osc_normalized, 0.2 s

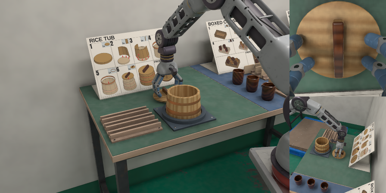R 599 -595 32, 0 1 -100, 95 31 0, 83, tips 19 -55 147, 18 44 147, -18 44 146, -18 -44 146. Camera 723 543 562, -1 -90 -44, -100 4 -5

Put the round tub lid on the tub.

[0.000, 0.000, 0.000, 0.000, 0.000, 0.000, -0.01, 0.000, 0.044, 0.000, 0.000, -0.043, 0.000, 0.000, -0.043, 0.000, 0.000, 0.044, 0.000]
